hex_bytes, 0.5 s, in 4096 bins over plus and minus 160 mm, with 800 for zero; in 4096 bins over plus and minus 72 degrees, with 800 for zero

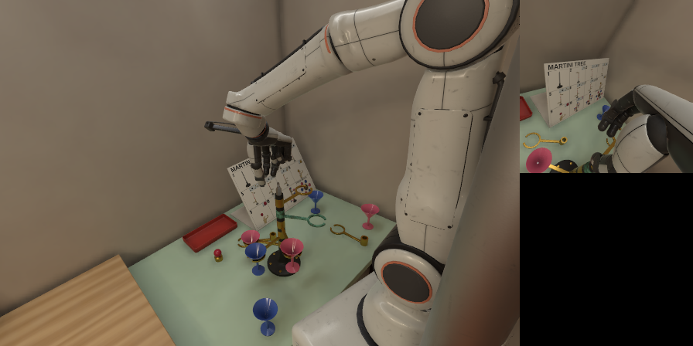R -20 421 752, -1 100 3, 40 -3 92, 40, tips 22 36 176, 34 97 178, 9 97 178, -14 57 94, -30 56 84. Base. Camera 790, -4 48 88, 100 9 0

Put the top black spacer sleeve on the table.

6317B091B7EE7F3770B52800800800800800800800800800800800800800800800800800800
